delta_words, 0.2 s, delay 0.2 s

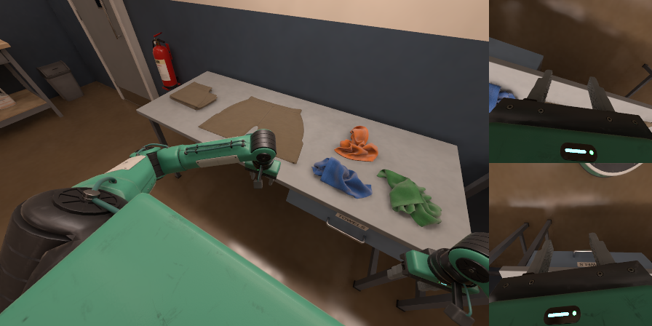R 425 563 85, 1 100 0, -93 1 37, 60. L 65 562 411, 6 98 17, -93 -1 38, 60. Base. Head 32 49. Camera 1516, 0 75 66, 100 0 0

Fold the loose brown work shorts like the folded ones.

R left 61 up 26 away 23 ccw 5 L left 49 up 30 away 57 tipaway 6 ccw 5 tipright 2
